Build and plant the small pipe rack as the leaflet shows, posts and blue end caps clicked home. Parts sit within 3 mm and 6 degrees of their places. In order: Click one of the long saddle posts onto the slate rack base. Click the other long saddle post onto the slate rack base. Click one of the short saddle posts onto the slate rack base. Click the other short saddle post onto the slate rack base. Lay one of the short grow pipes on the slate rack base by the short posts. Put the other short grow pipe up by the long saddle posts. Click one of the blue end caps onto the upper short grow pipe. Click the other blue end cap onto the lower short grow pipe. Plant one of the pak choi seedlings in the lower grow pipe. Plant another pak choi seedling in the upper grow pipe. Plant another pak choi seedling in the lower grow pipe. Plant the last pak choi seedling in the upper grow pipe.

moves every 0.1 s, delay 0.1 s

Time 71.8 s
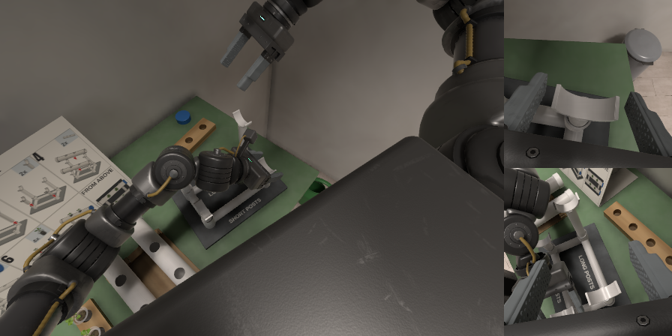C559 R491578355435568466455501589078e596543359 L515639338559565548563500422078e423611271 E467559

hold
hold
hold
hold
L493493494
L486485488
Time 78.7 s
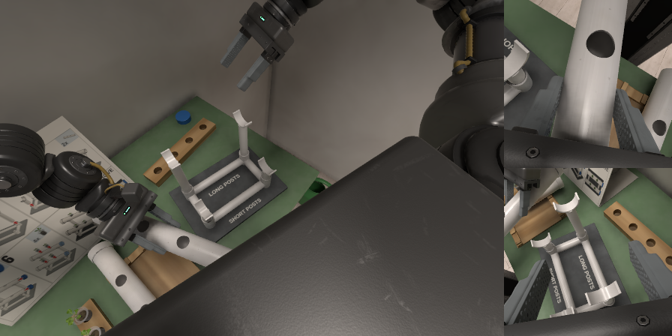C559 R491578355435568466455501589078e596543359 L460626283561576477470495405049e371564258 E467559

L527486525500479500500
L528488525500479500500e511499514
L530489527500479500500e514500517
L530490527500479500500
L529490527500480500500
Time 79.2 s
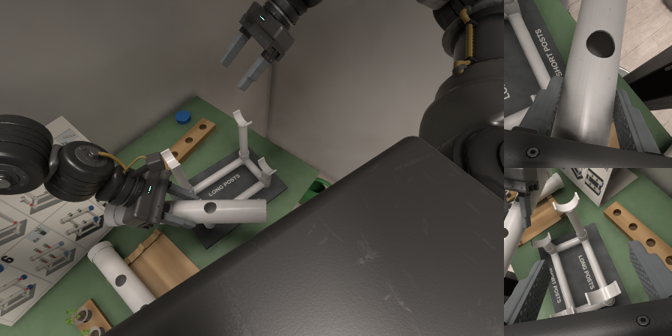C559 R491578355435568466455501589078e596543359 L473618296566575501506495400049e375565264 E467559

L528491527501480500500
L528492528501479500500
L527494528500479500500
L525498528500480501500
L521504527500481501500
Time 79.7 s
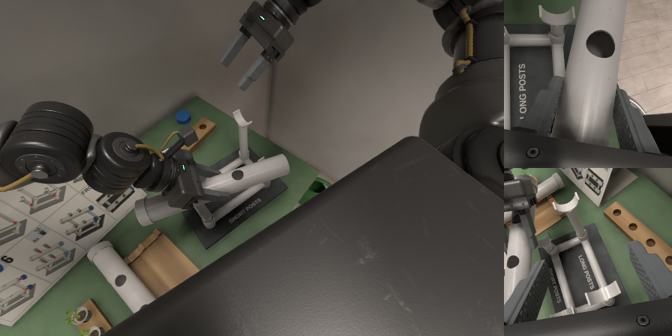C559 R491578355435568466455501589078e596543359 L487614310562575524541495409049e386565275 E467559

L516516524501484501500
L510527519500488500500
L504531510500493500500
L500527504
L499516500
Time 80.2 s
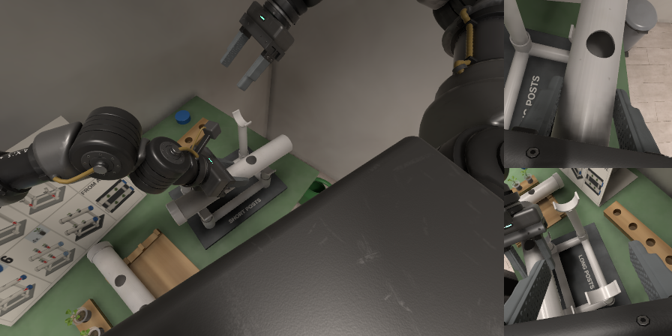C559 R491578355435568466455501589078e595543359 L494623321554576538562495422049e397572281 E467559

hold
L500500499
hold
hold
L500506499500499500500
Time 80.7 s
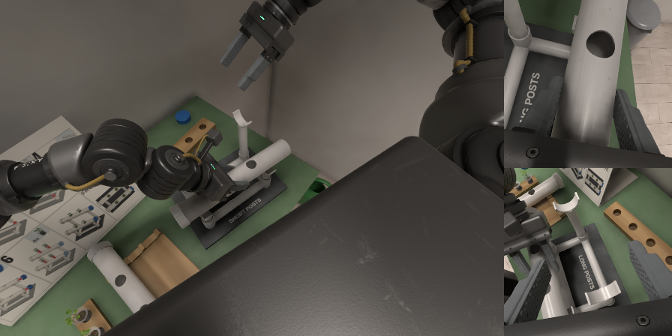C559 R491578355435568466455501589078e595543359 L494627321553575538562496422049e397575280 E467559

L500513499
L500518499
L499516500
L500514500
L500510500
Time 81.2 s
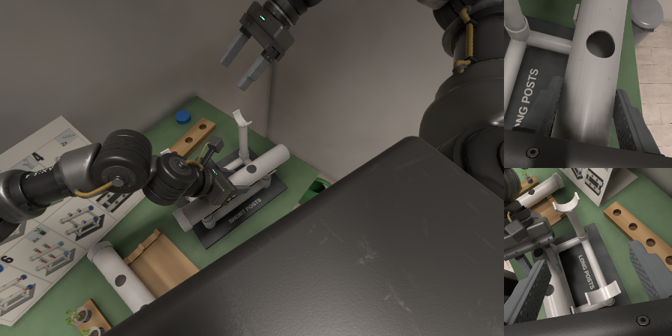C559 R491578355435568466455501589078e596543359 L494633321553575539563496422049e397581278 E467559

L500506499
hold
hold
L499501499500500501525
hold
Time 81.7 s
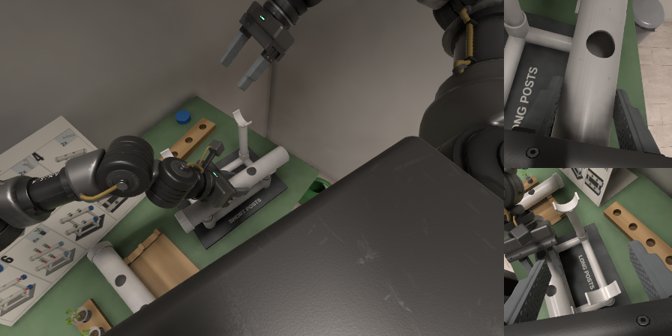C559 R491578355435568466455501589078e596543359 L494636321553575539563496422049e397583277 E467559

hold
L500500500
hold
hold
L499489499
L497477498
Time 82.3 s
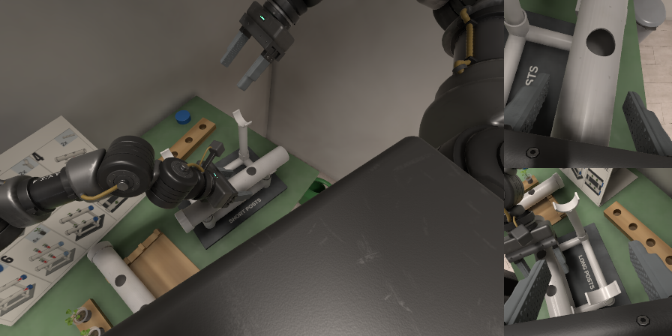C559 R491578355435568466455501589078e596543359 L494636321553576539563496422074e397583277 E467559

L494463496500501500500
L490457493499503500500
L483457483499509501500e479458498
L476463472499515501500
L471472465499519502500
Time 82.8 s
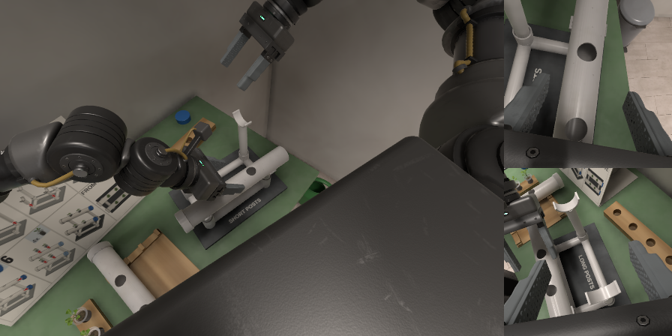C559 R491578355435568466455501589078e595543359 L489618316555576534557496418074e392568279 E467559

L469481461499521502500
L468488459499522502500
L467494458499522502500
L466497458499522501500
L465500458498522501500
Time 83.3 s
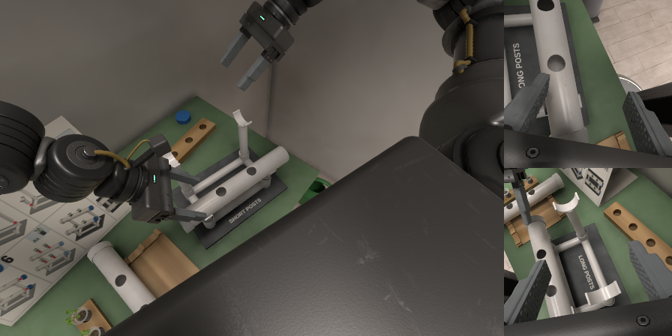C559 R491578355435568466455501589078e596543359 L474610297561579513525497403074e376559267 E467559

L466504459498522502500
L468510461499522502500e482495476
L470516463499521502500
L471520465498521501500
L472525466498522502500
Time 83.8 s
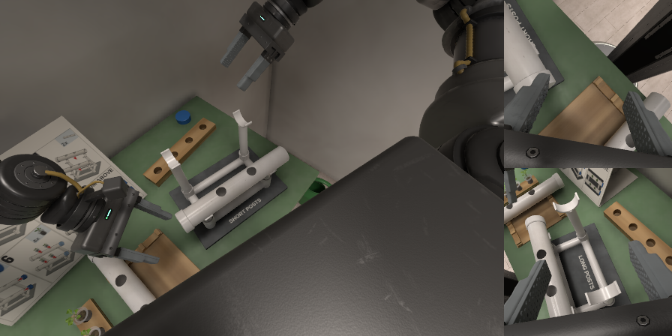C559 R491578355435568466455501589078e596543359 L458614277559580490489495401074e365557252 E467559

L473528468499522502500
L474531470499521502500
L475533471499521502500
L476535473499521502500e502510501
L478535475499519502500e503502505
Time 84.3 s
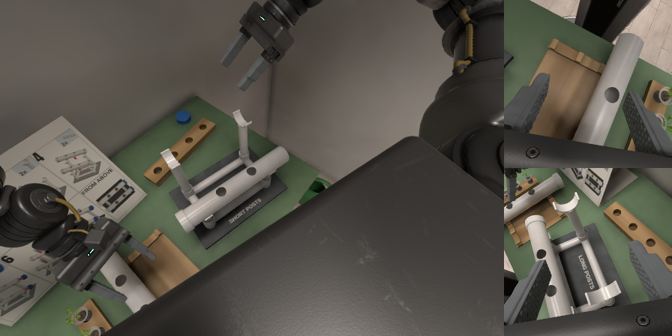C559 R491578355435568466455501589078e596543359 L445629262548581468454493412074e363562247 E467559

L483529480499515502500e504498508
L487521486500511502500
L493511494500506501500
hold
hold
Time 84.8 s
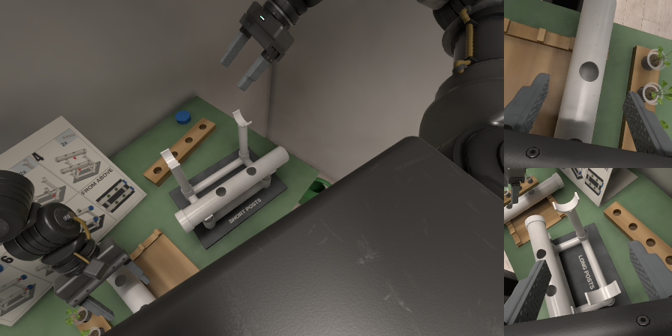C559 R491578355435568466455501589078e596543359 L438640254539582458437491423074e364563249 E467559

hold
L501507499
L501516497
L501525496500501501500
L501530496
L501529496
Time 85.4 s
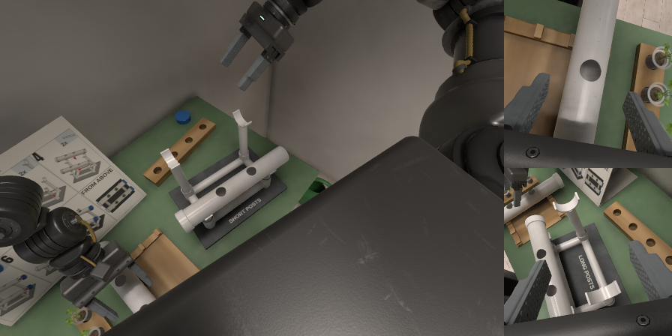C559 R491578355435568466455501589078e596543359 L438646254539582458437490423074e365567249 E467559

L501526496
L501520497
L500515497
L500508498
hold
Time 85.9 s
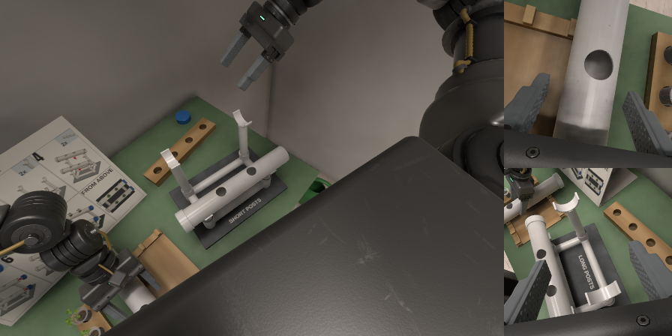C559 R491578355435568466455501589078e596543359 L439657252538582458437490423074e367575249 E467559

hold
hold
L500499500501500500460
L500500500501500500460
L500500500500500500460
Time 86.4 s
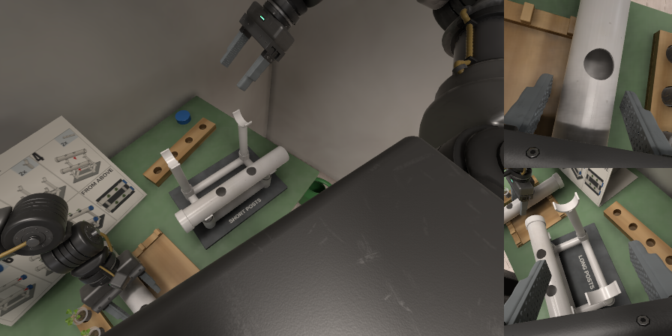C559 R491578355435568466455501589078e596543359 L439658252538583459437490423061e367576249 E467559

L500500500500500500460
L500500500500500500490
L500500500500500500490
L500500500500500500490
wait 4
L500490500
L500478500
L502467502500498500500
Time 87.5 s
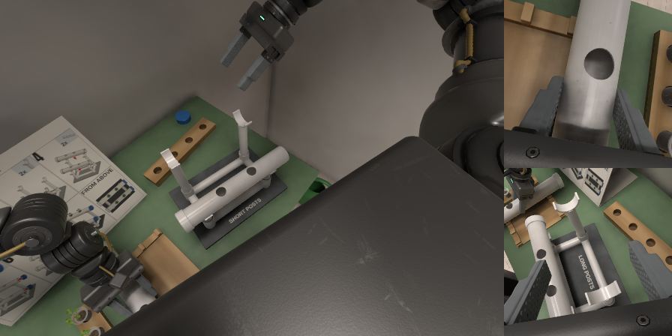C559 R491578355435568466455501589078e596543359 L439657252538583458437490423049e367575248 E467559

L505461505500495501500
L509456510500491500500
L512453514500488500500
L515450518500485500500e495468500
L517449522500483500500e497468502
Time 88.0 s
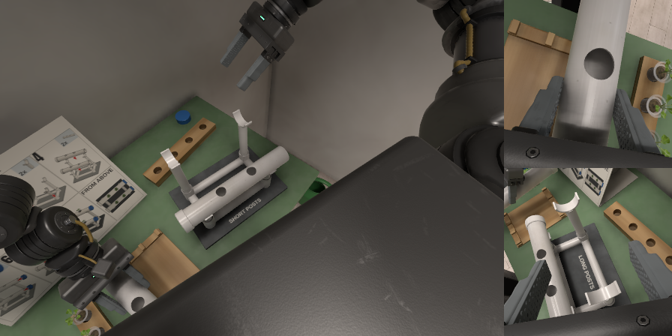C559 R491578355435568466455501589078e596543359 L442638255542583463446491416049e363564248 E467559

L519451528500481500500e499470504
L520455533500480500500e502475506
L521462540500479500500e506480511
L521467546500479499500e509482514
L521475551500480499500
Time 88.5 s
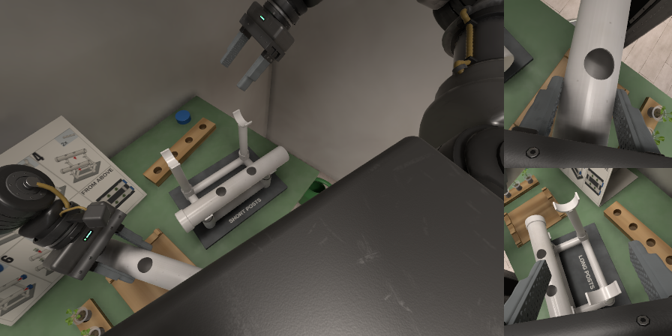C559 R491578355435568466455501589078e596543359 L451614270551583479476490403049e364550251 E467559

L521479554501480500500
L522483557501480501500
L522484558501480501500
L521485558501480500500
L520485558501480500500
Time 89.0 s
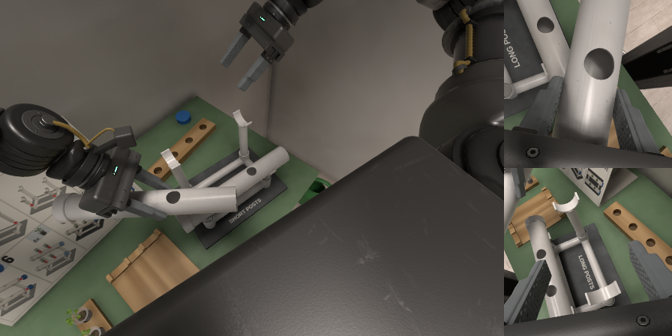C559 R491578355435568466455501589078e596543359 L461604297556583497510490401049e372545262 E467559

L520486558501480500500
L521487558501480501500
L522489557501480501500
L523491556501480501500
L523498551501482501500
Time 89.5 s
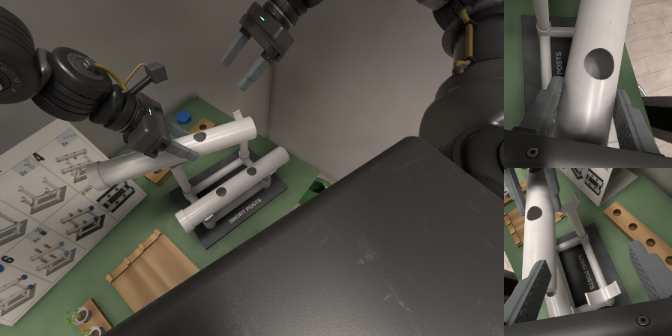C559 R491578355435568466455501589078e596543359 L472598326553583517543491410049e386541276 E467559

L521505544501484501500
L515513529501489500500
L507517515501494500500
L501514505
hold
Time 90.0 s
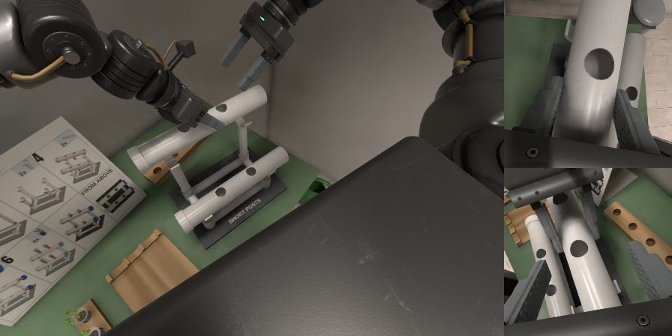C559 R491578355435568466455501589078e595543359 L480601344548583529562491422049e399543285 E467559

hold
hold
hold
L500507500499500501500
L499514500498500501500
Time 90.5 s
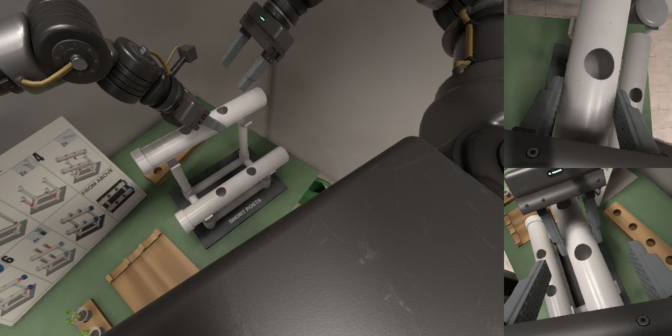C559 R491578355435568466455501589078e596543359 L480602345548583530562492422049e400544285 E467559

L499518500498500501500
L499517500
L499515499
L500511499
hold
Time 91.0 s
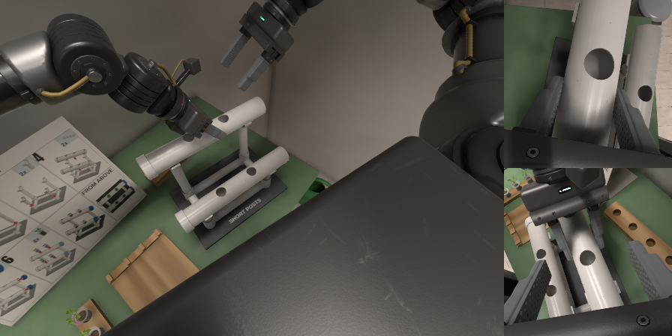C559 R491578355435568466455501589078e596543359 L480610345547584528562491422049e401548286 E467559

hold
hold
hold
R494505509500503499503
R487510519500506498500
R478517532500511497500
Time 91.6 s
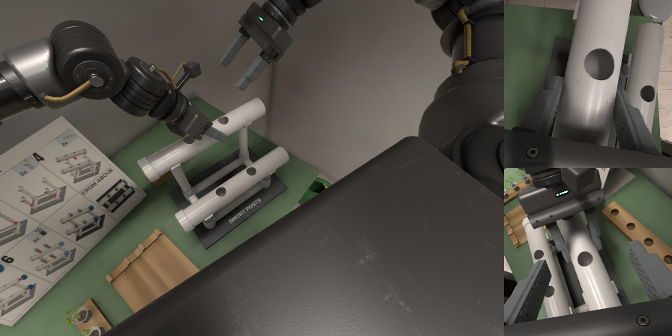C559 R490580357435568468457501590078e595543359 L480611345547583528562491422049e400549286 E467559

R472522540500514497500e475504511
R466526543501516497500e469504512
R463529543501517497500
R459530539501517496500
R457532535500517496500
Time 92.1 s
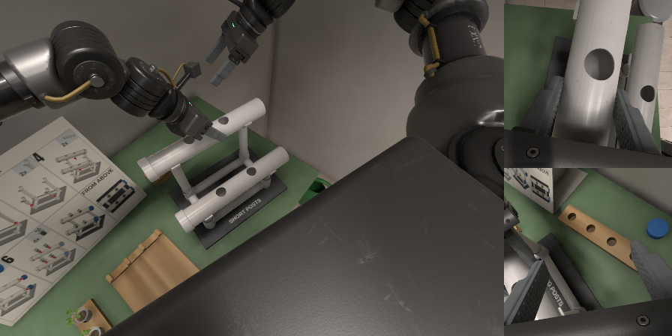C559 R474591376432572484479503598081e581546365 L480611345547583528562491422049e400549286 E467559

R454533530501517496500
R454533526501517497500
R455536524501517497500
R458539523501518497500
R463544523501518496500
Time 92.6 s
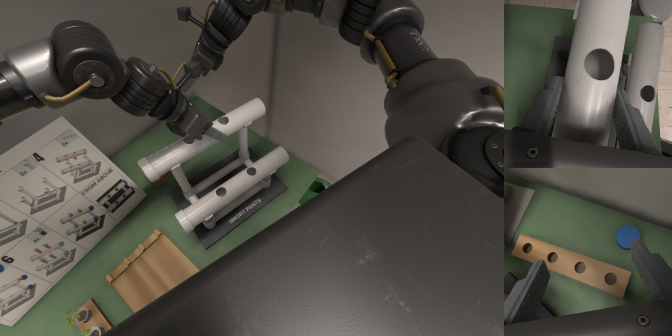C559 R452609390435576502507503600081e558552368 L480611345547583528562491422049e400549286 E467559

R468548523501518496500
R475551523500517496500
R481554522500517497500
R486556521501517497500
R490554520501516497500
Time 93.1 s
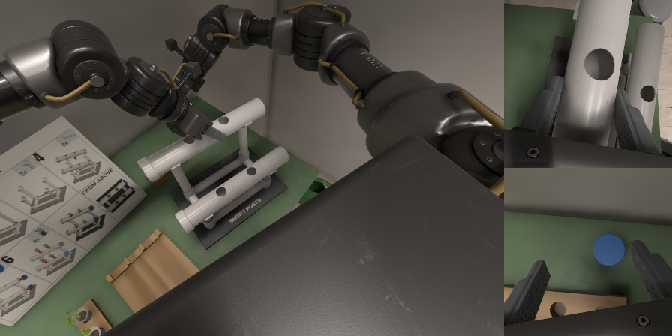C559 R439633401444580520536502593081e536564366 L480611345547584528562491422049e401549286 E467559

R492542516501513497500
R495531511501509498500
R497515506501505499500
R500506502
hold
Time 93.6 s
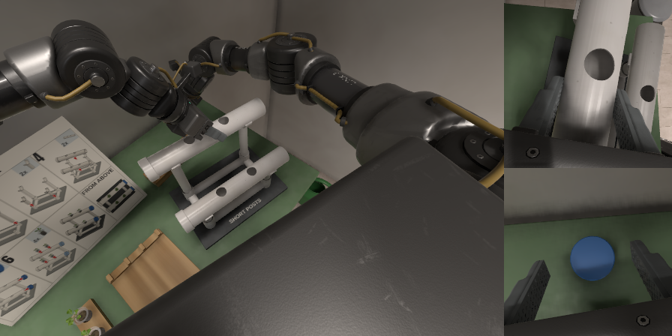C559 R436650407451582529550500586081e523574360 L480611345547584528562491422049e401549286 E467559

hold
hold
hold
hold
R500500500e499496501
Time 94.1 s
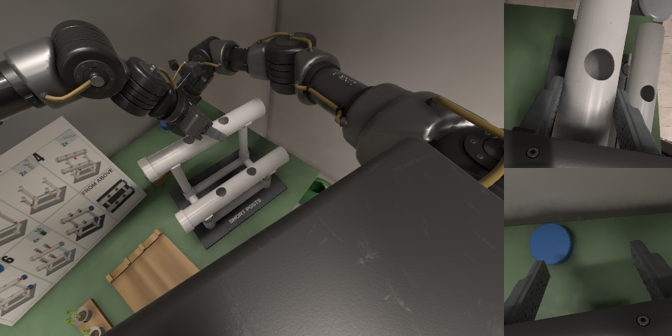C559 R436649407451582529551500586081e523574360 L480611345547584528562491422049e401549286 E467559

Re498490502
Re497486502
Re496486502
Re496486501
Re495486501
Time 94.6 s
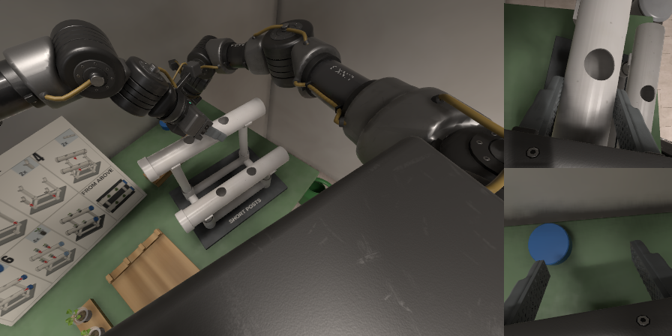C559 R436649407451582529551500586081e522569360 L480611345547584528562491422049e401549286 E467559

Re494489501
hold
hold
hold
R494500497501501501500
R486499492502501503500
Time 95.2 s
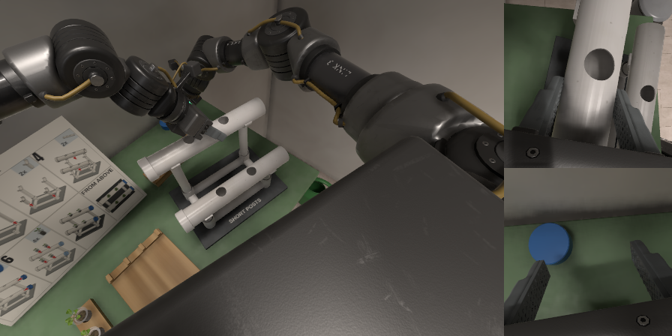C559 R436649407451582529551500586081e520565361 L480611345547584528562491422049e401549286 E467559

R477499486502501505500
R474499485503502506500
R475500485503502505500
R481500489502501503500
R490499495501500502500
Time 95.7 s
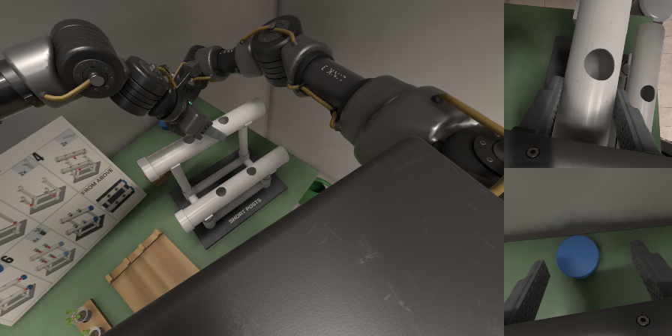C559 R426649401446577534553500585081e516568358 L480611345547584528562491422049e401549286 E467559

hold
hold
hold
hold
R496509500
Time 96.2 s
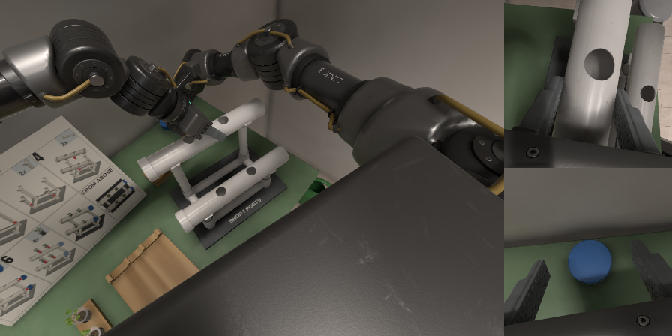C559 R423649400445576534553500585081e515569358 L480611345547584528562491422049e400549286 E467559

R493519500
R492529500
R493531502
R495528503
R497520502
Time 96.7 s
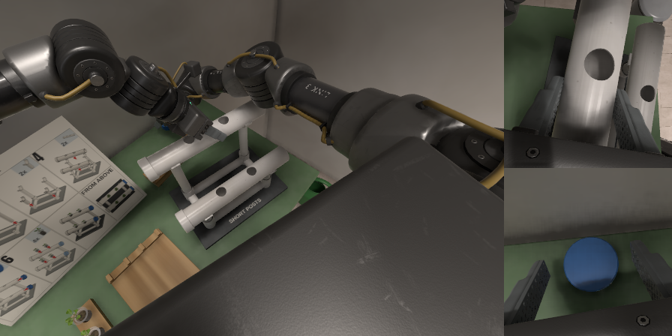C559 R420660401445576534553500585081e509576352 L480611345547584528562491422049e401549286 E467559

R498509501
R499503500
hold
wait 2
R501500500500500500460
R501500500500500500460
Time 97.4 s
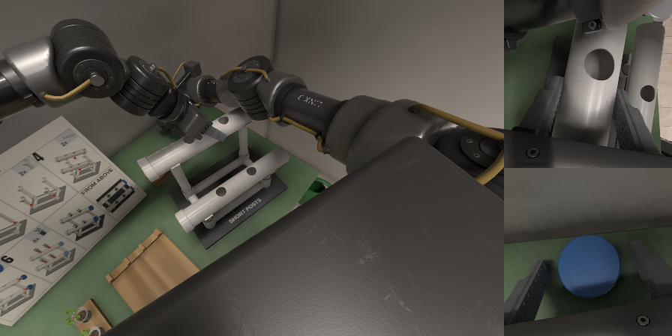C559 R419664401445576534553500585081e505581348 L480611345547584528562491422049e401549286 E467559

R500500500500500500460
R500500500500500500460
R500500499500500500460
R500500500500500500490
R500500500500500500490
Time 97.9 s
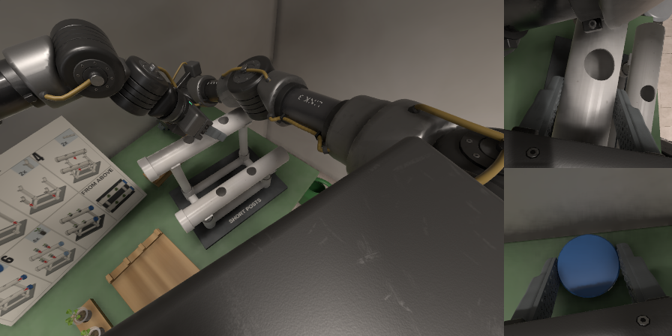C559 R420664401445576534553500585056e505581348 L480611345547584528562491422049e401549286 E467559

R500500500500500500490
hold
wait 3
R501489500
R505478501498501501500
R514468504494503503500
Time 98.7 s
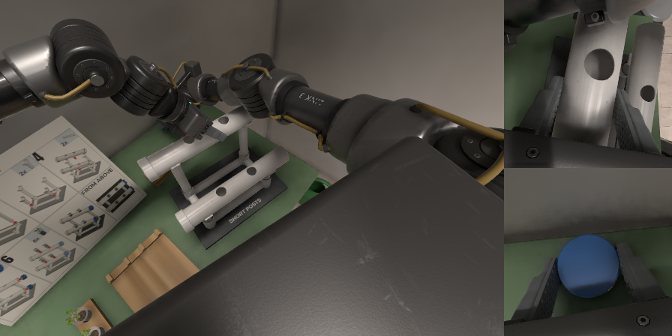C559 R420662401445576534553500585056e506580349 L480611345547584528562491422049e401549286 E467559

R525467506489504506500
R533467509486506509500
R538470509484506510500e555482524
R540476505483506510500e554487519
R541477502482507510500
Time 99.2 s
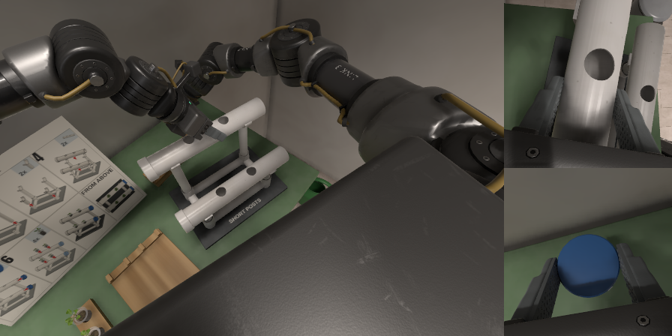C559 R434647405438575524559524577056e526570362 L480611345547584528562491422049e400549286 E467559

R542480497482507510500
R543481494483507510500
R544483492483506511500
R543483490483506511500
R543483489483506510500
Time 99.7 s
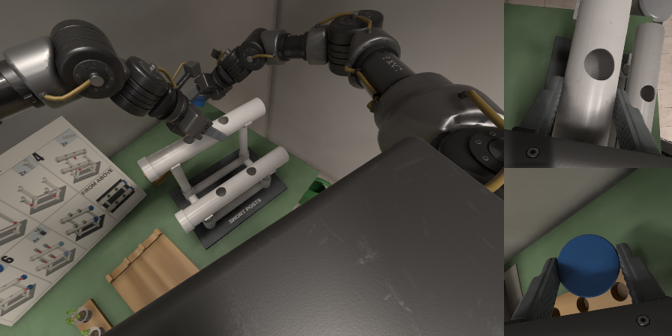C559 R455637403428568511560554559056e554567367 L480611345547584528562491422049e400549286 E467559

R543484487483507510500
R544484486483507510500
R544484485483507511500
R543483485483506511500
R542483485483506510500
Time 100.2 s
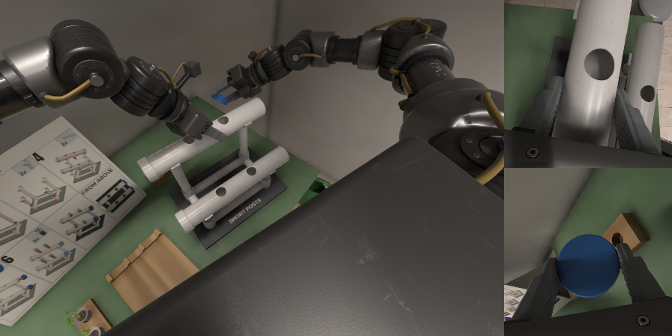C559 R477629396417556502554578532056e582569363 L480611345547584528562491422049e400549286 E467559

R542483484483506510500
R541482482483507510500e545493478
R541482480483507511500
R539481479483507511500
R538481477483506510500
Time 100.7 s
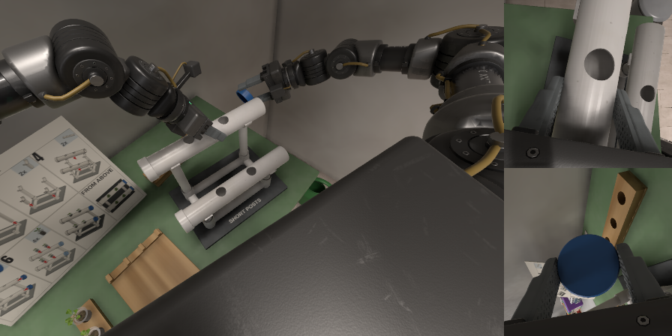C559 R497620388409541498541591501056e605566352 L480611345547584528562491422049e400549286 E467559

R535481474484506510500
R528482472485506510500
R518484471487505509500
R505489475491503506500
R495494480495502503500
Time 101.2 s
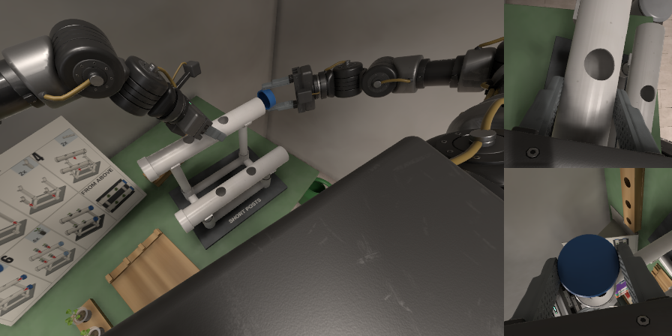C559 R511611375403526499525593474056e622561339 L480611345547584528562491422049e400549286 E467559

R493498488
R496499495
hold
hold
R495501495
R490501491
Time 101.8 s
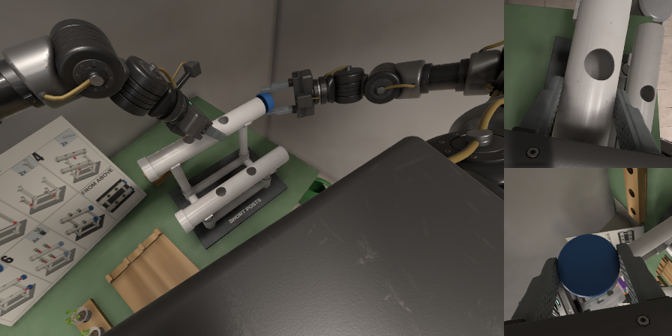C559 R510610371403525500524593471056e624561338 L480611345547584528562491422049e400549286 E467559

R488501489
R490500491
R493500494
hold
hold
